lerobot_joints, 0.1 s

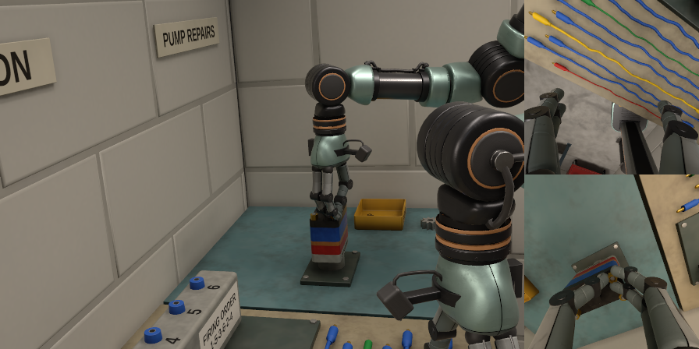R joints 13 23 83 22 -97 -43, 486 -390 141, 0 0 -100, 77 64 0, 1, tips 0 -12 145, 12 7 146, -12 4 145. L joints 24 0 77 0 -101 90, 545 237 163, 0 0 -100, 0 -100 0, 126, tips 0 75 145, 12 -74 147, -12 -74 147. Torso joints 897. Base. Camera 789 687 521, -15 -95 -26, -98 18 -8
{"right_j1.pos": 13.4, "right_j2.pos": 22.8, "right_j3.pos": 83.2, "right_j4.pos": 22.1, "right_j5.pos": -97.1, "right_j6.pos": -42.6, "right_grip.pos": 0, "right_thumb_x.pos": 0.0, "right_thumb_y.pos": -11.9, "right_thumb_z.pos": 145.0, "right_index_x.pos": 11.5, "right_index_y.pos": 7.0, "right_index_z.pos": 146.4, "right_middle_x.pos": -11.5, "right_middle_y.pos": 4.5, "right_middle_z.pos": 145.4, "left_j1.pos": 23.9, "left_j2.pos": -0.1, "left_j3.pos": 77.4, "left_j4.pos": -0.1, "left_j5.pos": -101.3, "left_j6.pos": 90.0, "left_grip.pos": 100, "left_thumb_x.pos": 0.0, "left_thumb_y.pos": 75.1, "left_thumb_z.pos": 145.4, "left_index_x.pos": 11.5, "left_index_y.pos": -74.1, "left_index_z.pos": 146.5, "left_middle_x.pos": -11.5, "left_middle_y.pos": -74.1, "left_middle_z.pos": 146.5, "t1.pos": 897.2, "forward.pos": 0.0, "left.pos": 0.0, "turn_left.pos": 0.0}

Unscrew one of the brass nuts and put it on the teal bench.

{"right_j1.pos": 13.2, "right_j2.pos": 22.8, "right_j3.pos": 83.5, "right_j4.pos": 22.1, "right_j5.pos": -97.1, "right_j6.pos": -71.0, "right_grip.pos": 0, "right_thumb_x.pos": 0.0, "right_thumb_y.pos": -1.2, "right_thumb_z.pos": 139.8, "right_index_x.pos": 11.5, "right_index_y.pos": -2.7, "right_index_z.pos": 141.4, "right_middle_x.pos": -11.5, "right_middle_y.pos": 0.0, "right_middle_z.pos": 143.3, "left_j1.pos": 23.9, "left_j2.pos": 0.0, "left_j3.pos": 77.5, "left_j4.pos": -0.1, "left_j5.pos": -101.3, "left_j6.pos": 90.0, "left_grip.pos": 100, "left_thumb_x.pos": 0.0, "left_thumb_y.pos": 75.2, "left_thumb_z.pos": 145.4, "left_index_x.pos": 11.5, "left_index_y.pos": -74.1, "left_index_z.pos": 146.5, "left_middle_x.pos": -11.5, "left_middle_y.pos": -74.1, "left_middle_z.pos": 146.5, "t1.pos": 897.2, "forward.pos": 0.2, "left.pos": 0.1, "turn_left.pos": 0.0}
